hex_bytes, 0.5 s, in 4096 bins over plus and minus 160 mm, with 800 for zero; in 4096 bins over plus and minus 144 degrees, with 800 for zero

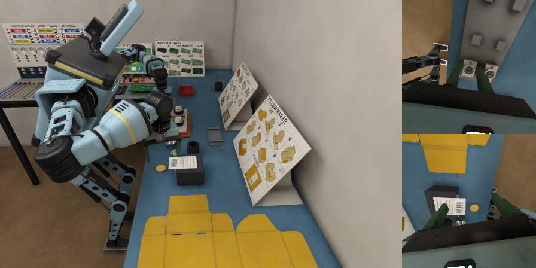R -132 532 665, -1 100 -1, -94 -1 -33, 102. L -236 676 1369, 1 100 0, 100 -1 6, 35. Base. Camera 700, 0 55 84, 100 -1 0

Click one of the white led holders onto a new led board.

8008008008008008001377FD7FF807800800800FB5800800800
